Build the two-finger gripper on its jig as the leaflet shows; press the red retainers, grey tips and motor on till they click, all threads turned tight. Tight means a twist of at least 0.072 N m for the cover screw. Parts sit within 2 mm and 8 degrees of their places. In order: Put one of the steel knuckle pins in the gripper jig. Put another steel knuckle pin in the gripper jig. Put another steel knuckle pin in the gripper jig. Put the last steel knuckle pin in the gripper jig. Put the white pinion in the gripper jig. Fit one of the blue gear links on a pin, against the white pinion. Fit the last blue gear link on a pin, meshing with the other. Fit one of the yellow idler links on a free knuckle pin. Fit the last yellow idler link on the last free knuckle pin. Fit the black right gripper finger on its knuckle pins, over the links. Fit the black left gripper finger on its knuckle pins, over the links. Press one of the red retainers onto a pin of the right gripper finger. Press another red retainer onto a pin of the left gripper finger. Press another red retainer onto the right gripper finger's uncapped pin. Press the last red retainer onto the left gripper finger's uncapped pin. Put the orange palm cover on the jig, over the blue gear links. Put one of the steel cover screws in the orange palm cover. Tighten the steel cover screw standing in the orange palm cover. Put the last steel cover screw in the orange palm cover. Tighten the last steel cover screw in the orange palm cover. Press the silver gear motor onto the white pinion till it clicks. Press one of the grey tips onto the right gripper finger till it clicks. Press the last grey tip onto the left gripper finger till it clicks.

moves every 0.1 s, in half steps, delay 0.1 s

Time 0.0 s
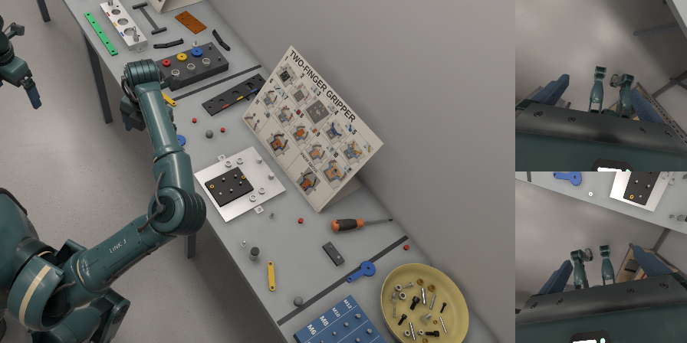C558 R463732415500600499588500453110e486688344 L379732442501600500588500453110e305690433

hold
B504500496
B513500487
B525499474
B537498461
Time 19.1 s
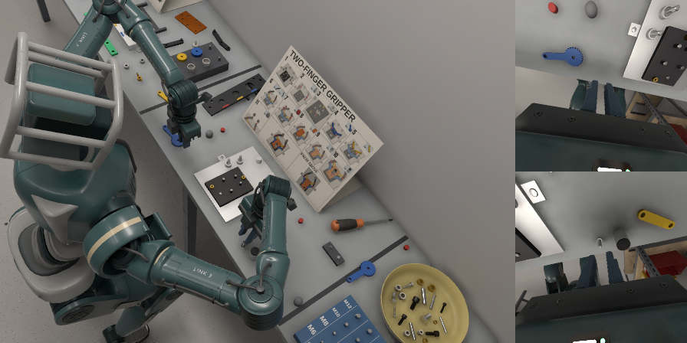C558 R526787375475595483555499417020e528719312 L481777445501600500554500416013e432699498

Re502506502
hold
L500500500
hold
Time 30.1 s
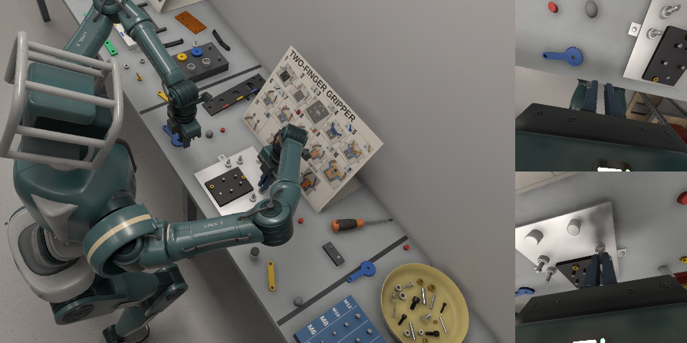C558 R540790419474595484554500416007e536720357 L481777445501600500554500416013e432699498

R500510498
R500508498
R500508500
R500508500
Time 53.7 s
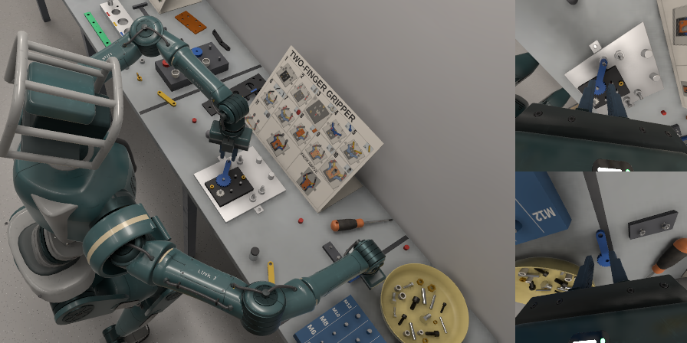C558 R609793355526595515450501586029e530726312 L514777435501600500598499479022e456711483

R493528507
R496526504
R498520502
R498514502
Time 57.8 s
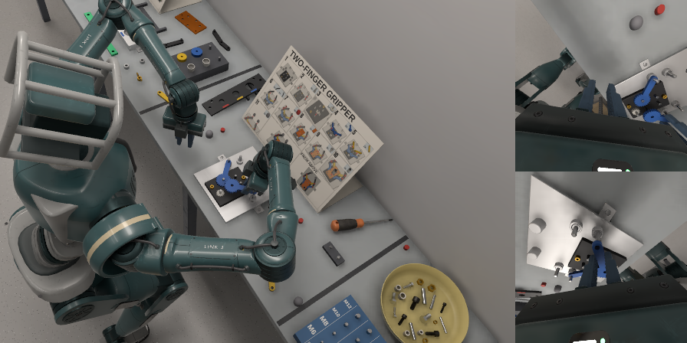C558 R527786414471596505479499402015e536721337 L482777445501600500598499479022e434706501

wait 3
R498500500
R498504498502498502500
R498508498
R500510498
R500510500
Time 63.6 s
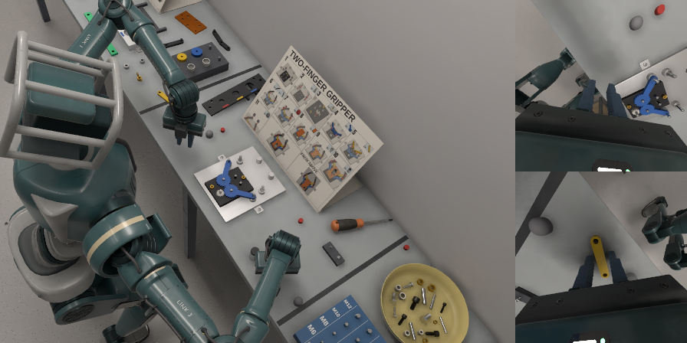C558 R546800353499600500400499497028e512734287 L482777445501600500598499479022e434706501

R500500500
hold
hold
hold
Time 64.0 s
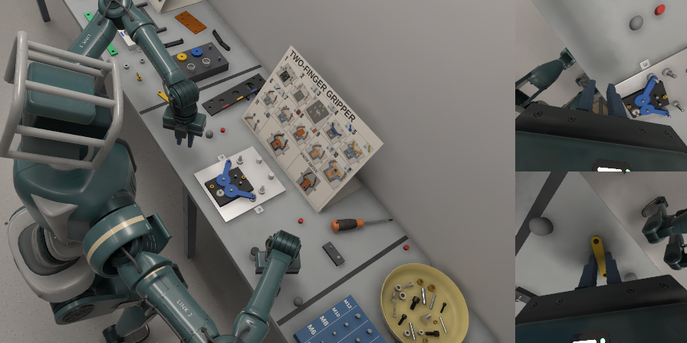C558 R546800353499600500400499497015e512734287 L482777445501600500598499479022e434706501

hold
R500482500 L478500500
R500464500 L456500500
R498452502 L440498497
R497448508500496500500 L436498498
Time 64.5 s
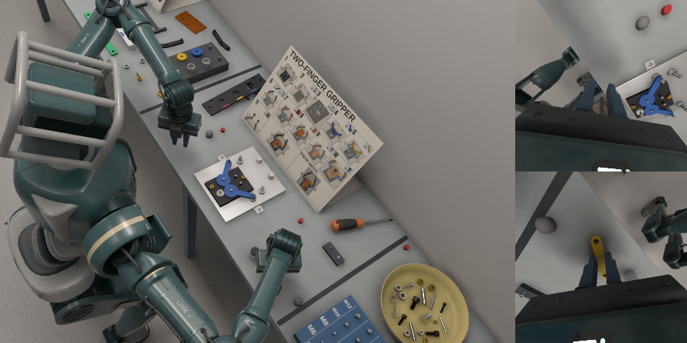C558 R546794353499600500400499497015e512734287 L475777445501600500598499479022e429706503

R491454537500478500500 L450500499
R486462570500460500500 L470500499
R483478596498446500500 L486500499
R478494610500438502500
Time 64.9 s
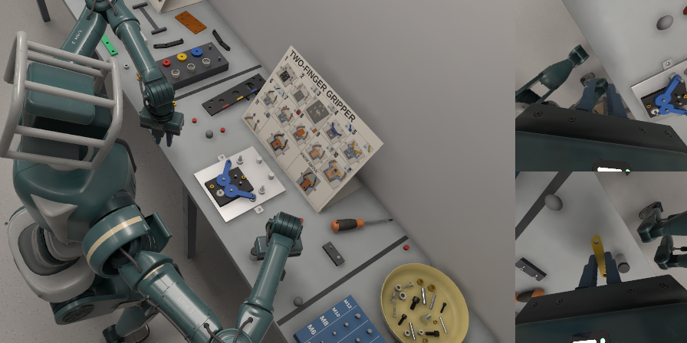C558 R543785367500600499405499470015e520727296 L466776444501600500598499479022e425706505

R476500615500436502500e557454593
R476500617500436500500
R476500617502434500500
R476500615502434500500
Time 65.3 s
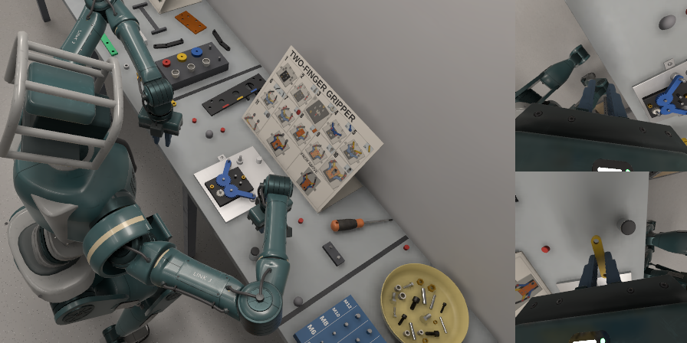C558 R539785390499600498426498432015e532719319 L466776444501600500598499479022e425706505

R478500610502438500500
R479500604502442500500
R484500588500452500500e508492588
R486502568500462500500e502494568 Le500494498
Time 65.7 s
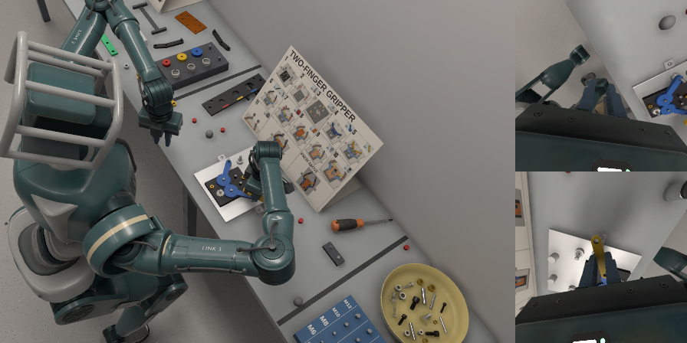C558 R534785413499600499464498407015e536717342 L466776444501600500598499479022e425706505

R492506543502476500500 L500500500
R498512520502488500500
hold
R500502500
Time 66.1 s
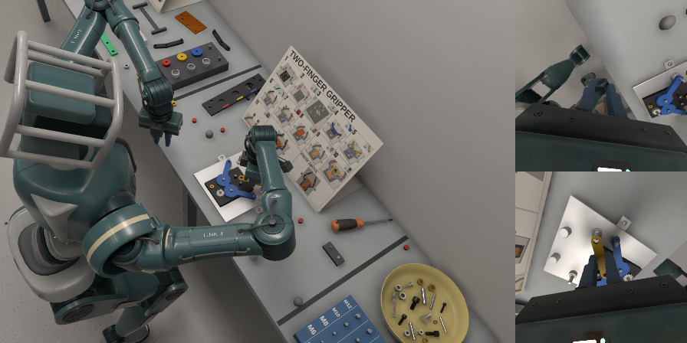C558 R532787421499600499480499402015e536718348 L466776444501600500598500479022e425705505

R500500500
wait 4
R500502498
R500506498
R502510498
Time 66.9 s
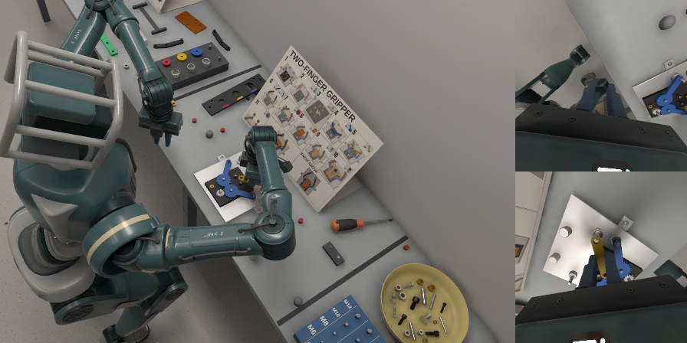C558 R532787421499600499480499402015e536718347 L466776444501600500598499479022e425705505

R502510498
R500510500
R500510500
R500512500
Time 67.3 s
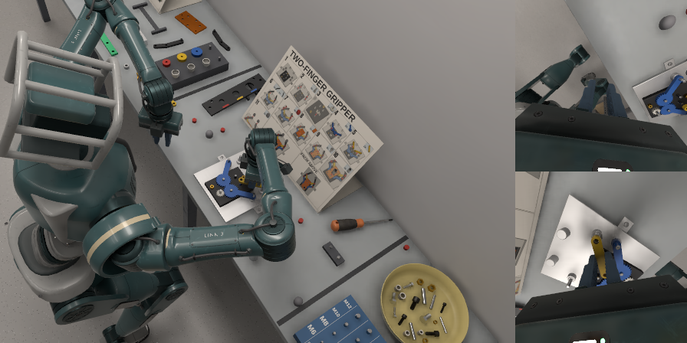C558 R532789421499600499480499402015e536719348 L466776444501600500598499479022e425705505

R500512500
R500510500
R500508500
R500510500
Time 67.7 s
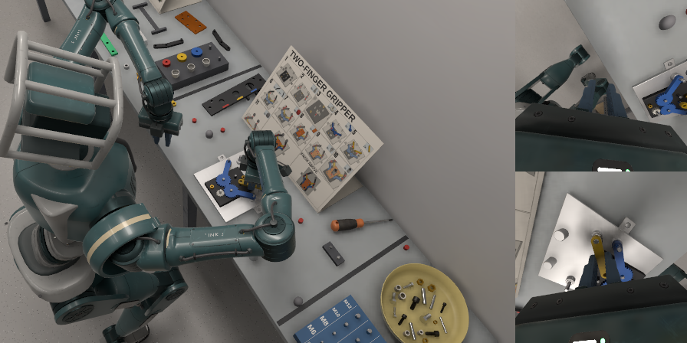C558 R532792421499600499480499402015e536720348 L466776444501600500598499479022e425705505

R500510500
R500510500
R500510500
R500508500
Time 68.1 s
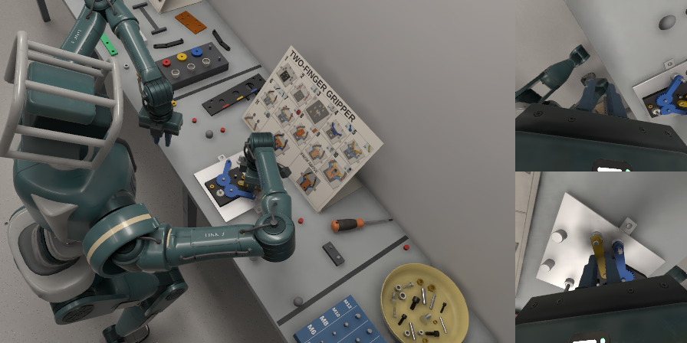C558 R532794421499600499480499402015e537721348 L466776444501600500598499479022e425705505

R500504500
hold
hold
R500502500500500500510
R500502500500500500507
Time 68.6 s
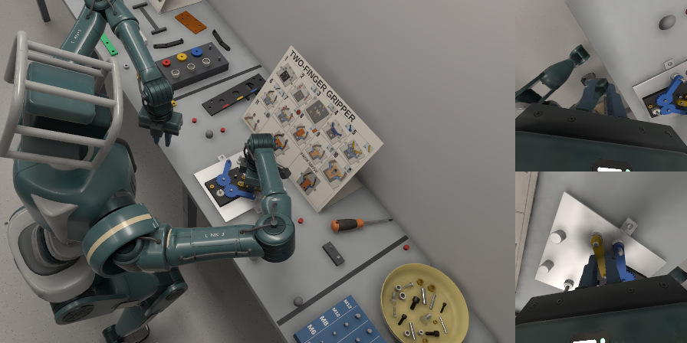C558 R532794421499600499480499402017e537721348 L466776444501600500598499479022e425705505

hold
hold
R500492500 L499502510500496500506
R500476500 L499508528500488500500
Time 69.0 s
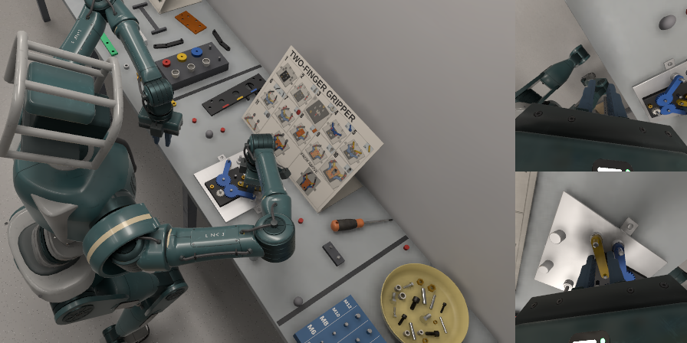C558 R532794421499600499480499402022e537721348 L466777445501600500598499480028e424705505

R500462500 L497514553500474500500
R500456500 L495520581500460500500
R500452500 L493524603500450500500
R500448500 L492528611500446500500e414530528
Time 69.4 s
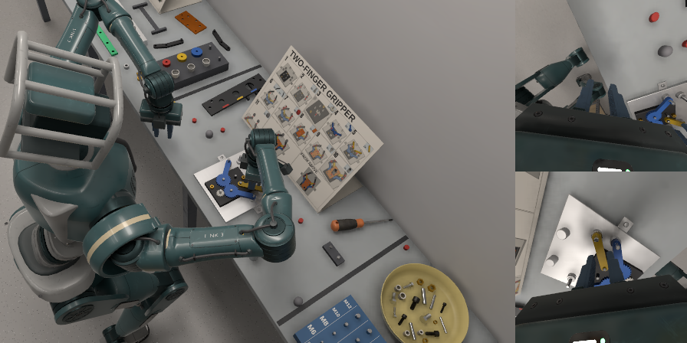C558 R532786421499600499480499402022e536718347 L465780459501600500600499502028e411711512

R500454500 L494528613500444500500e421528519
R500468500 L494526613502444500500e431530514
R500482500 L494528611502446500500e441530509
R500492502e496490500 L494528607500448500500e450526507
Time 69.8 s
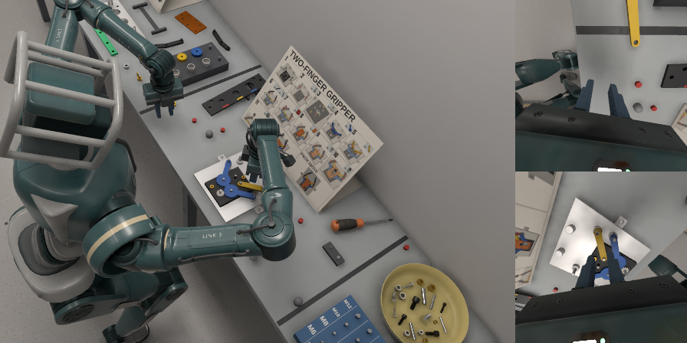C558 R532777421499600499480499402022e535714346 L463786484500600500590500544028e395718515

L495524597500452500500
R500500500 L495518579502460500500
L497514558502472500500
L497510538502482500500
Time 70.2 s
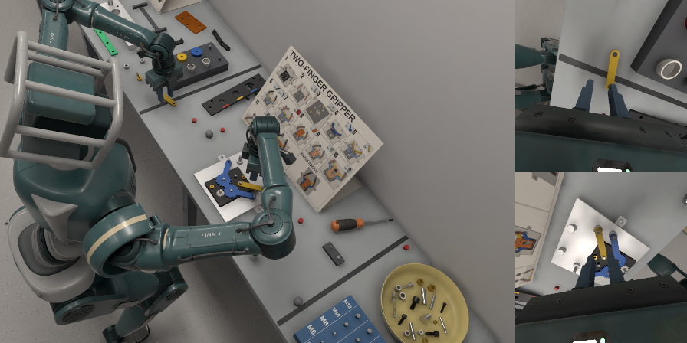C558 R532777421499600499480499402022e535713346 L462791503501600500571500571028e389722516

L500504520500490500500
L501500508500496500500
hold
hold
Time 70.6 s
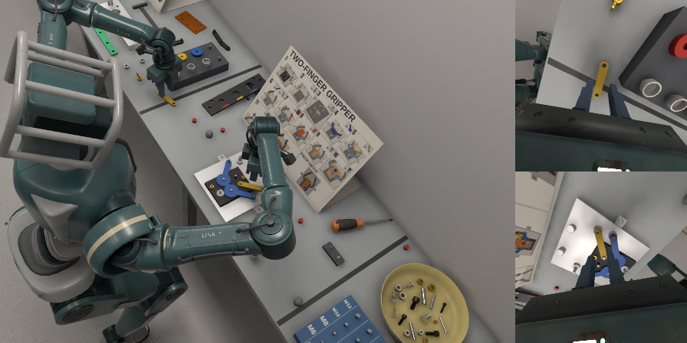C558 R532777421499600499480499402022e535713346 L461792507500600500566500575028e388722516

hold
hold
L502512498
L502524496
L502528496
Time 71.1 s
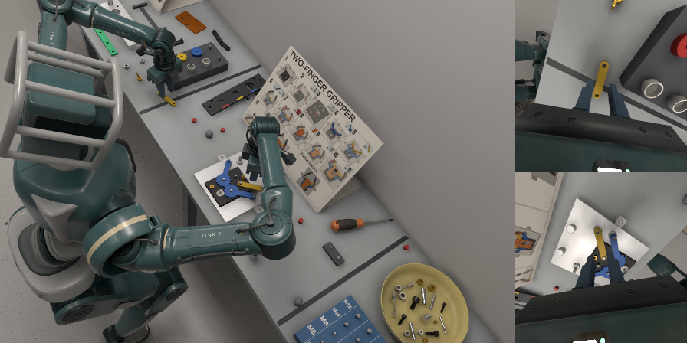C558 R532777421499600499480499402022e535713346 L462795507500600500566500575028e389723516

L502526498
L502522498
L500516500
hold
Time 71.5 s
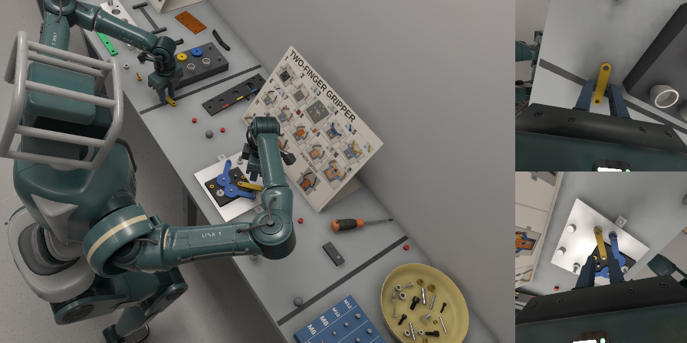C558 R532777421499600499480499402022e535713346 L462800506500600500566500575028e390724516

L500502500
L500500500502500500472
hold
hold
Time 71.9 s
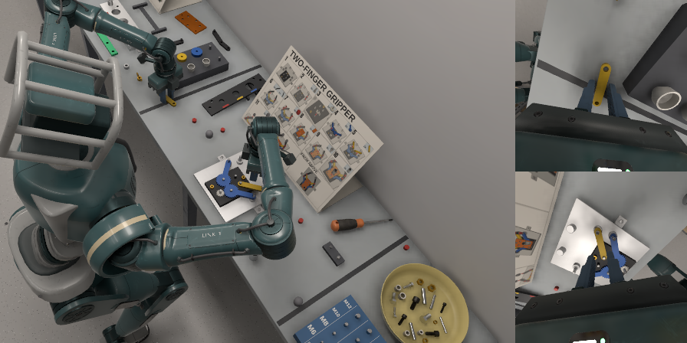C558 R532777421499600499480499402022e535713346 L462800506500600501566499575016e390724516

hold
hold
hold
R517500488 L500482500
R538500476 L500464500
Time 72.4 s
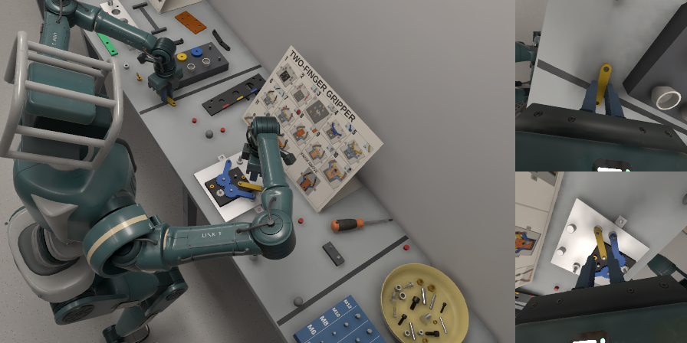C558 R534777420499600499480499402022e535714345 L462798507500600501566499575015e390724516

R563500460 L500452498e494482497
R582500448 L503452494500504500500e500478496
R593500441 L524454472500512500500
R597500439500500498500 L544460450498522502500
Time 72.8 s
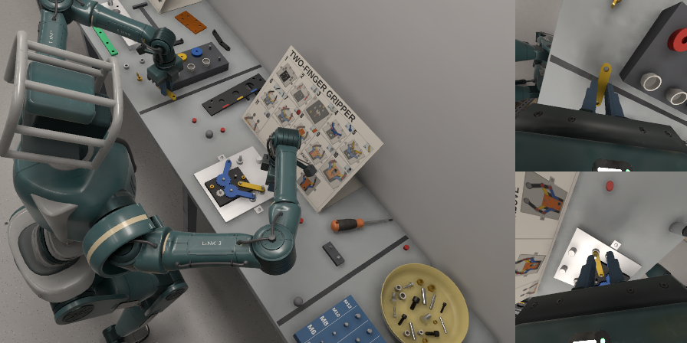C558 R550777410499600500480499402022e535716336 L464788504501600501569499572015e391720516

R595500439 L562476430500530502500
R587500444 L571494419500536500500
R574500453 L574502413498538500500e601480481
R559500465 L574500413498538498500e600482473
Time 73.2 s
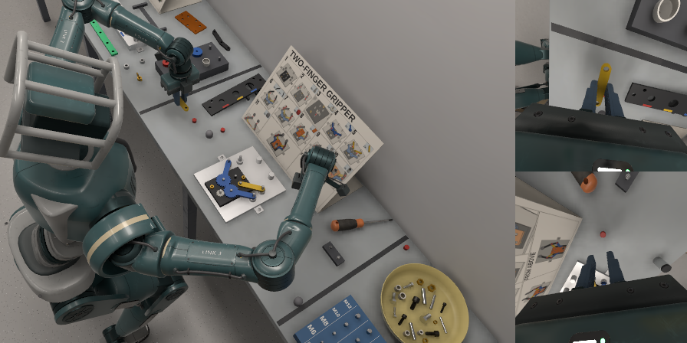C558 R569777398499600500480500402022e535719331 L479785487500600501585500552015e411715513

R540500474 L574500413498538498500e597488467
R523500484 L574500413498538498500
R509500493 L574500413500538500500
L575500415500538500500
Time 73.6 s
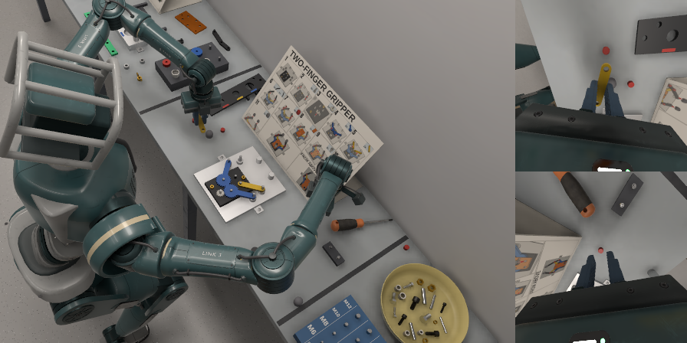C558 R575776394499600500480500402022e535720330 L498785465500600500598500521015e433713505

L574500413498538498500
L575500415498538498500
L571500419500536498500e576508431
L565500424500534498500e568508430
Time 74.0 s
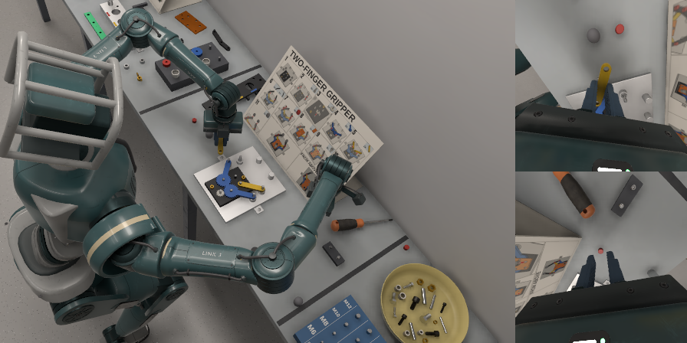C558 R575777394500600500480500402022e535720330 L512785449500600500600500496015e451716491

R500500500 L554500437500528498500
L544502452500522498500
L528508471500514500500
L513512487500506500500
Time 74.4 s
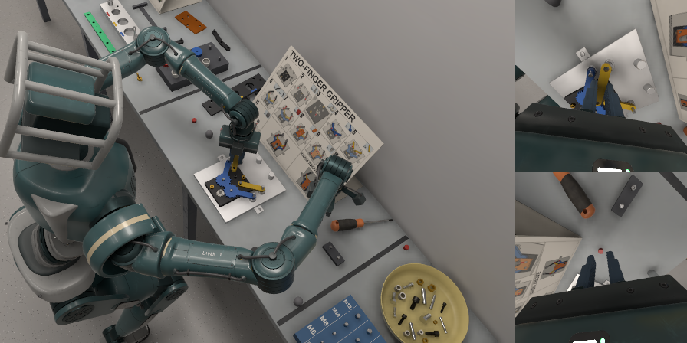C558 R575777394500600500480500402022e535720330 L522786438500600500598500479015e461719479

L504508496
hold
hold
hold
hold
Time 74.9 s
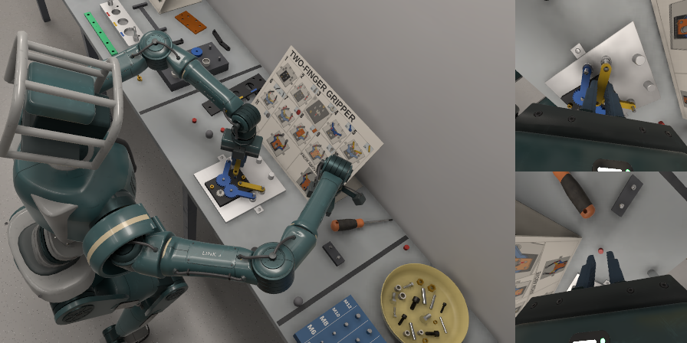C558 R575777394500600500480500402022e535720330 L522787437500600500598500479015e461719479

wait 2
L502502502
L504506502
L504510502500498498500
L502512500
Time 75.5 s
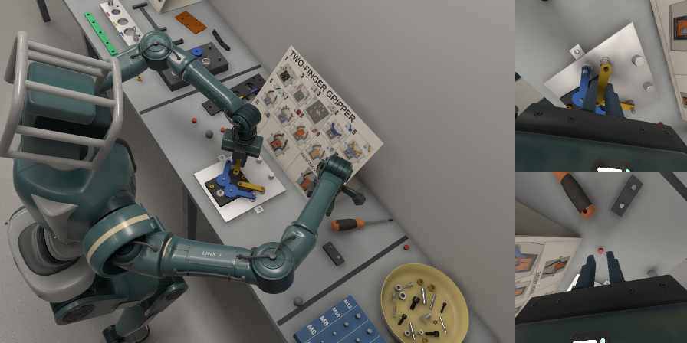C558 R575777394500600500480500402022e535720330 L523788437501600500598499479015e461720479

L498510500500500500500
L498510500
L500510500
L502510500
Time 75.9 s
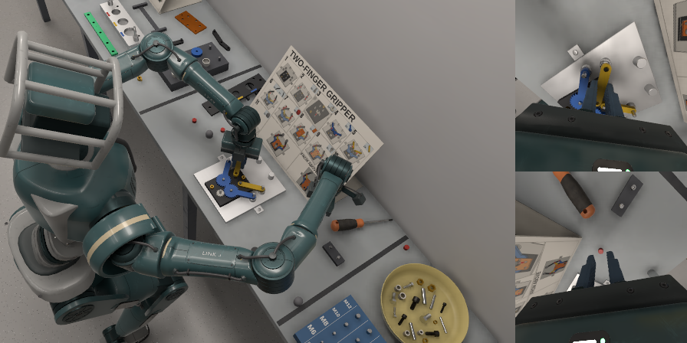C558 R575777394500600500480500402022e535720330 L523790437501600500598499479015e462721479

L502510500
L500510500
L500512500
L500512500
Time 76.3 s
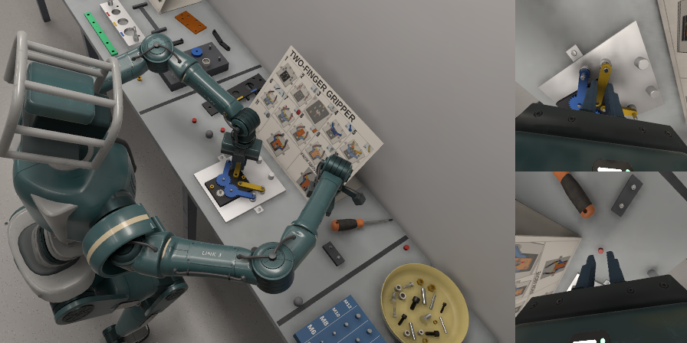C558 R575777394500600500480500402022e535720330 L523792437501600500598499479015e462722479

L500510500
L500510500
L500508500
hold
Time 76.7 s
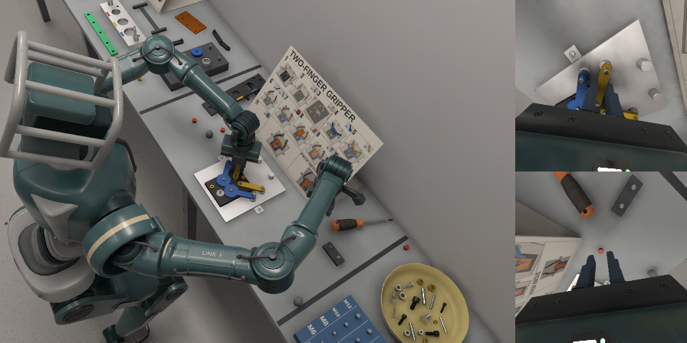C558 R575776394500600500480500402022e535720330 L523794437501600500598499479015e462723479

hold
L500504500500500500510
L500504500500500500507
hold
hold
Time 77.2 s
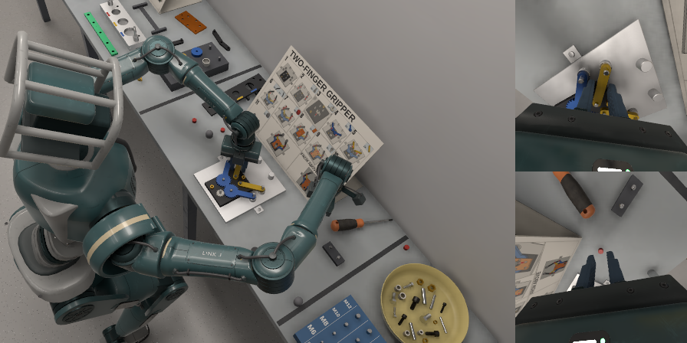C558 R575777394500600500480500402022e535720330 L523795437501600500598499479022e462723479

hold
hold
L500484500
L500464500
L498450504500498500500
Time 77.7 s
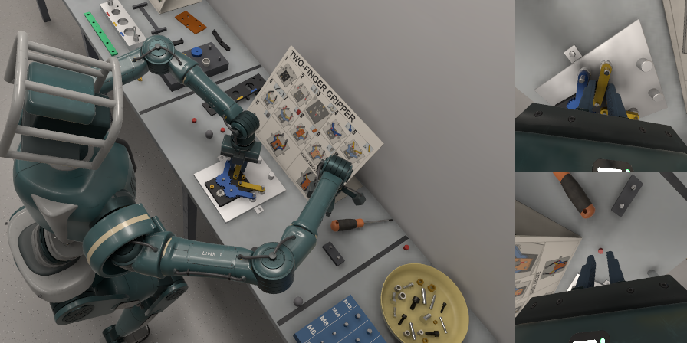C558 R575777394500600500480500402022e535720330 L523792437501600500598499479022e462721479

L493448513500494500500
L476458544500482500500
L459474578500468500506
L449488599500458500500e434478570
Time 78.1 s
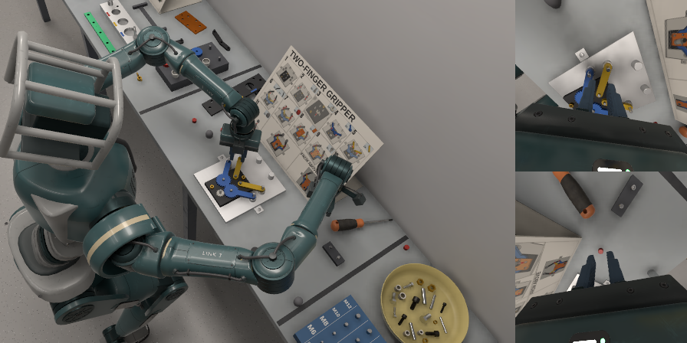C558 R575777394500600500480500402022e535720330 L519782444501600500599499489023e455716487

L444496608500454502500e428482569
L442500608500454502500e424488565
L442502608500454500500
L444500608500454500500
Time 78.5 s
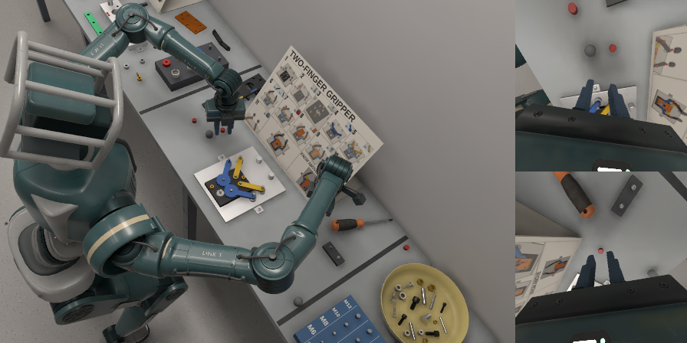C558 R575776394500600500480500402022e535720330 L506782468501600500597499524028e437713502

L444500608500454502500
L442500608500454502500
L442500608500452502500
L444500608500452502500e426502525
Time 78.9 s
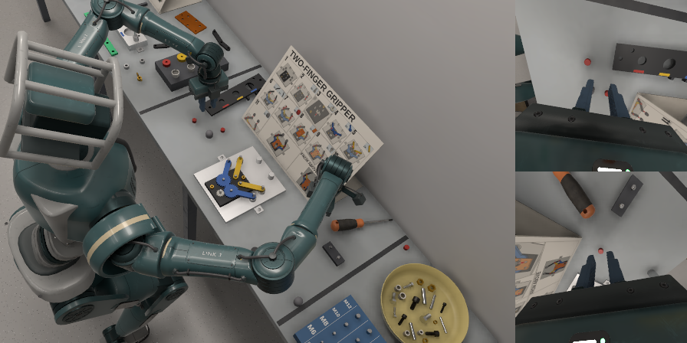C558 R575777394500600500480500402022e535720330 L493781491501600500583499556028e419715511

L444500608502454500500
L444500608502454500500
L444500608500454502500
L444500608500454502500
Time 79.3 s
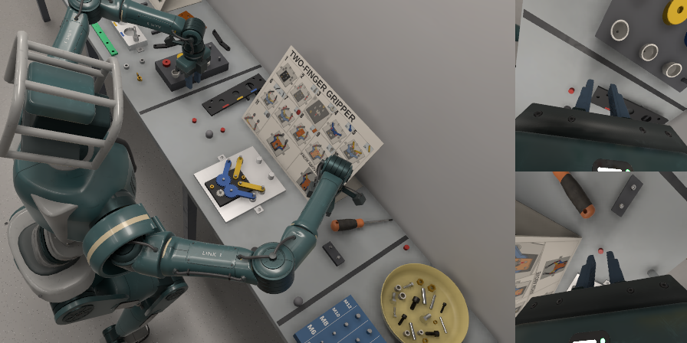C558 R575776394500600500480500402022e535720330 L480782515500600500557499582028e404717515

L444500608500454500500e456510506
L442500608500454500500e464506503
L444500608502454500500
L444500608502454500500
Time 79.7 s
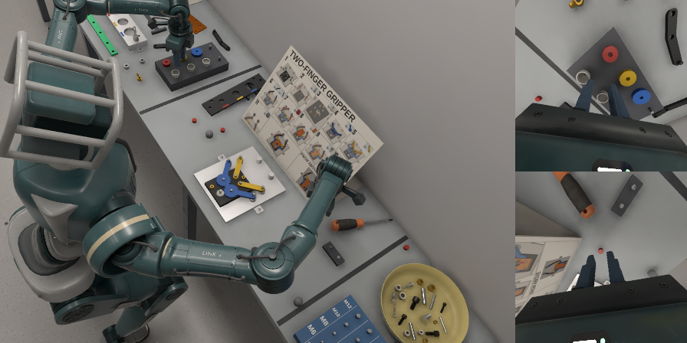C558 R575777394500600500480500402022e535720330 L467782539500600500525500597028e396719516

L443500606500456500500
L449500599500458502500
L454502589502462502500
L466512565502472500500
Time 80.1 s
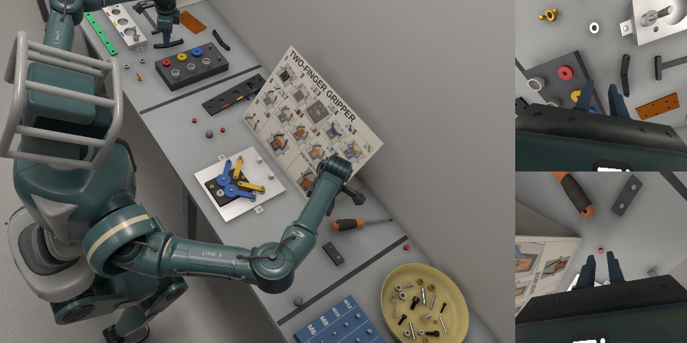C558 R575776394500600500480500402022e535720330 L455782562500600500491500600028e396722516

L478526544502482500500
L490536525502490500500
L497538512500496500500
L498534504
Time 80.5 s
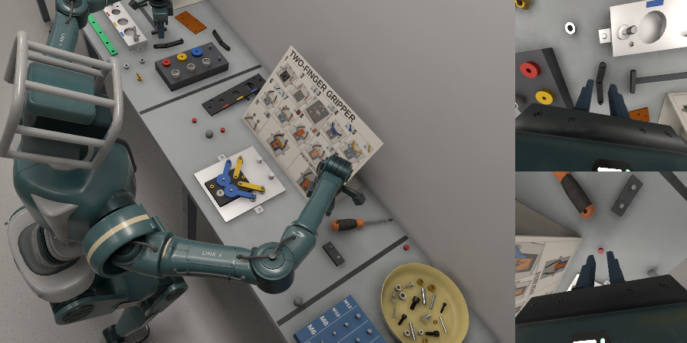C558 R575777394500600500480500402022e535720330 L450788570500600500479500598028e398726517

L500526500
L500514500
hold
hold
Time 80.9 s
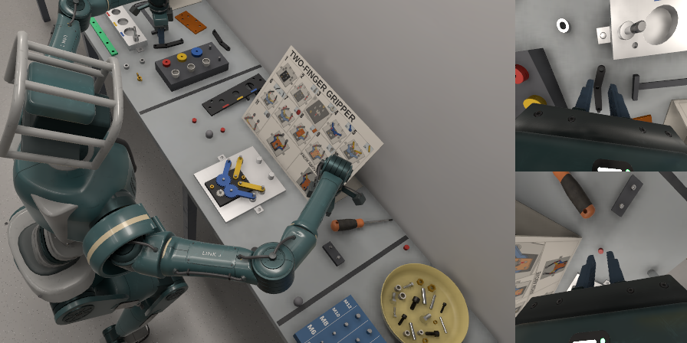C558 R575776394500600500480500402022e535720330 L450792571500600500479500598028e399727517

hold
hold
L499510494502500500500
L499522490
L499526492e498498500
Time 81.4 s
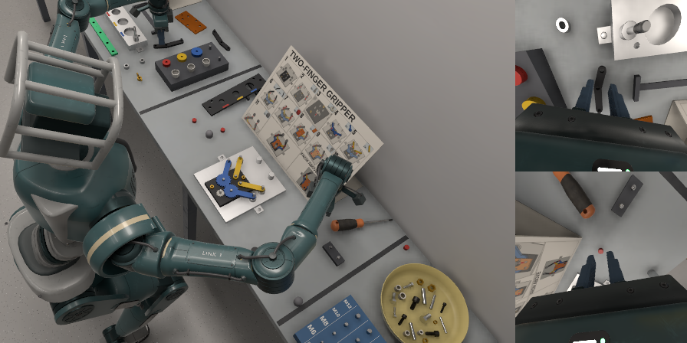C558 R575776394500600500480500402022e535720330 L450794570500600501479499598028e397728517

L500526498e504500500
L500520500e504506502
L500518500500498502500e504508500
L500510500
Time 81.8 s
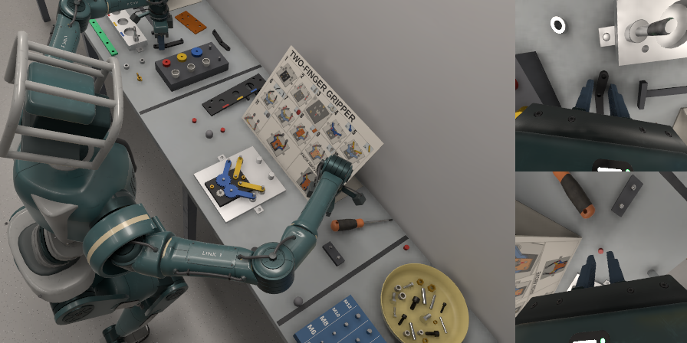C558 R575776394500600500480500402022e535720330 L450799569499600501478499598028e398728517

L500504500500500500500
hold
L500500500500500500472
hold
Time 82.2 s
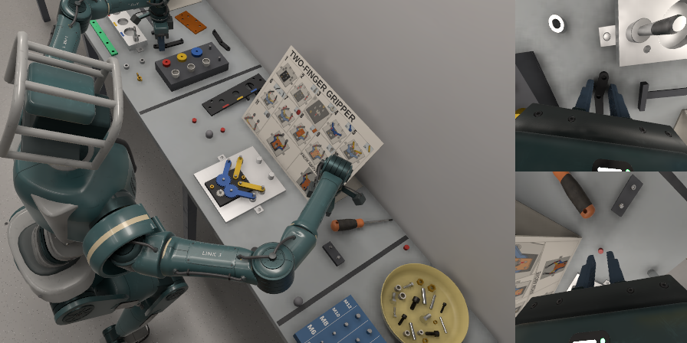C558 R575776394500600500480500402022e535720330 L450800569499600501478499598023e398729517

hold
hold
hold
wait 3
L500482500
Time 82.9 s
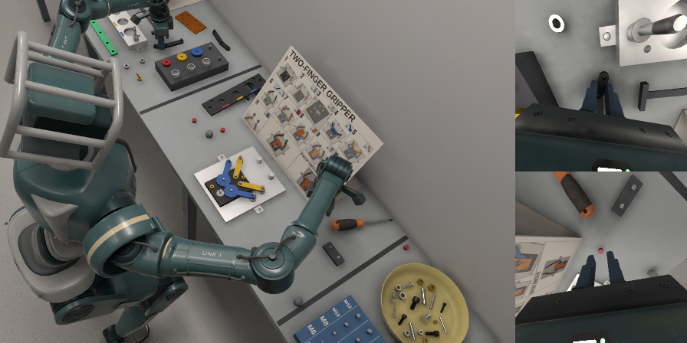C558 R575776394500600500480500402022e535720330 L450800569499600501478499598015e398729517

L500464500
L500450498
L502444496
L509438483500492500500
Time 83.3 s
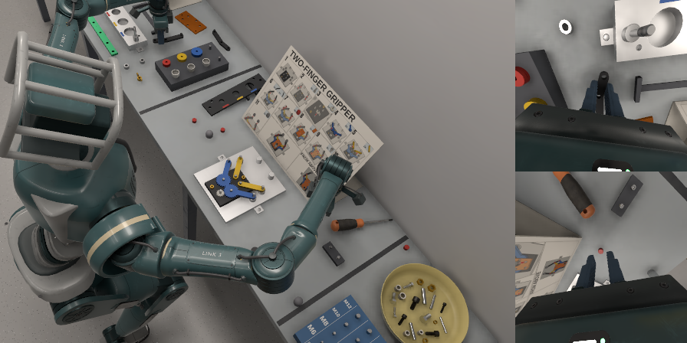C558 R575776394500600500480500402022e535720330 L450790569499600501478499598015e397725517

L517438462500482500500
L532458429500468500500
L543484404500456502500
L549498393500452502500e496482496
